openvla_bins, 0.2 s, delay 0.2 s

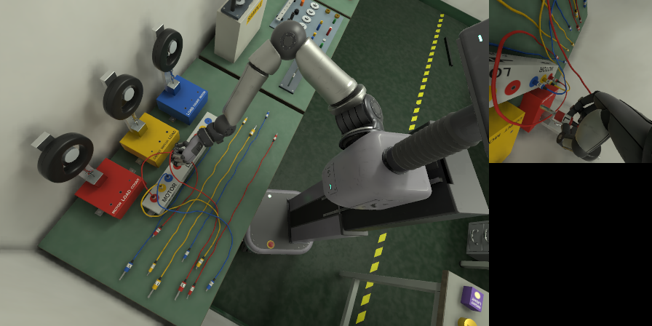R -239 -29 765, -95 -2 32, -16 90 -41, 5, tips 14 26 91, 16 48 93, 5 38 53, -8 36 48. Base. Camera 891, 17 -35 -92

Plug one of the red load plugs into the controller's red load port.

126 132 138 126 128 128 0 128 128 128 128 128 128 128 128 128 128 128 128 128 128 128
